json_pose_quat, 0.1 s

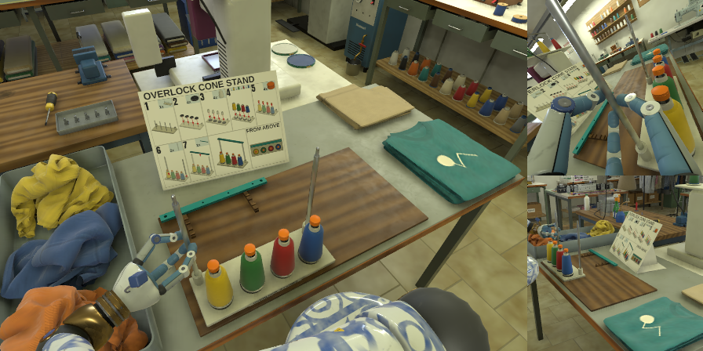R 424 232 178, 37 -93 -1, -51 -20 -84, 23, tips 0 -24 147, 9 5 148, -22 10 147. Base. Camera 28 261 732, 63 -33 -70, -47 -88 -1
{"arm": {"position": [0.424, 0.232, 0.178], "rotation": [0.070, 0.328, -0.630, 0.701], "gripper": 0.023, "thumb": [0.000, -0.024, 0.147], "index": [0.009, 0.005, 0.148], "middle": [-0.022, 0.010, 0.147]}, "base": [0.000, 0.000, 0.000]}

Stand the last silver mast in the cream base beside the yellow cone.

{"arm": {"position": [0.424, 0.232, 0.168], "rotation": [0.069, 0.329, -0.630, 0.700], "gripper": 0.008, "thumb": [0.000, -0.023, 0.147], "index": [-0.001, -0.001, 0.142], "middle": [-0.019, 0.012, 0.147]}}
